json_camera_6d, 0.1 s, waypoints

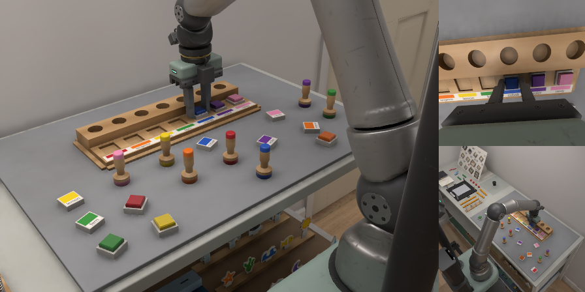R -48 -83 1064, 2 86 51, 77 -33 54, 32. Camera 1371, -1 -86 -51
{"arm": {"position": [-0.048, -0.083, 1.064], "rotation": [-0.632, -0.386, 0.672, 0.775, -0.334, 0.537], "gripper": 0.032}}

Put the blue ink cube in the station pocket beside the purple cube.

{"arm": {"position": [-0.048, -0.080, 1.066], "rotation": [-0.628, -0.388, 0.674, 0.778, -0.332, 0.534], "gripper": 0.022}}
